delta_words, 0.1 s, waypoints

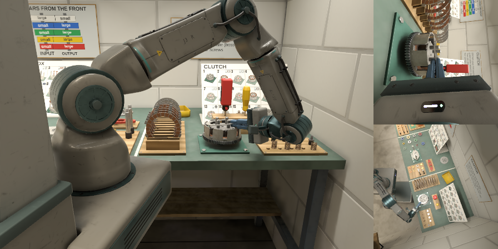R 169 276 870, -63 17 76, -11 -98 14, 1. Base. Camera 1155, 0 31 95, 100 -1 0

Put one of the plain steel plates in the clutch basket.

R down 4 tipnear 1 close 1 B500500500
